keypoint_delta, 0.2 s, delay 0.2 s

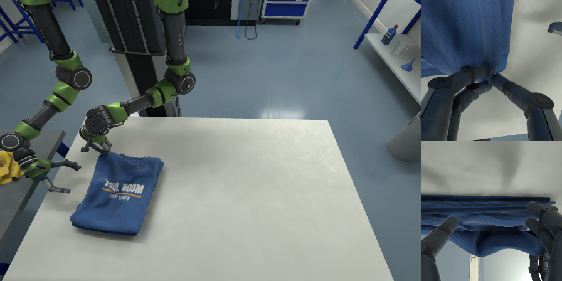R -596 800 370, 67 74 0, -2 2 100, 90, tips 0 -54 146, 12 53 147, -12 53 147. L -476 752 480, -10 99 -3, -98 -9 16, 0, tips 0 7 143, 12 -11 146, -12 -6 146. Base. Camera 1677, 0 81 58, 100 0 0

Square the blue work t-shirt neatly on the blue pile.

R500500500500500496500500505t500500500i500500500m500500500 L471518516521503504521499506t500486493i500511496m500513494 B500500500
